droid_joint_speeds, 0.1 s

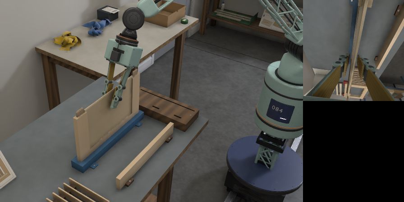R joints 38 43 81 25 38 -55, 881 -550 211, 43 -1 -90, 0 100 -1, 28. Torso joints 67. Base. Camera 1771 169 1037, -70 -41 -58, -54 84 5

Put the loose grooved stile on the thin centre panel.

[0.00, -0.14, -0.18, -0.15, 0.29, 0.19, 0.84, 0.000, 0.000, 0.000, 0.00]
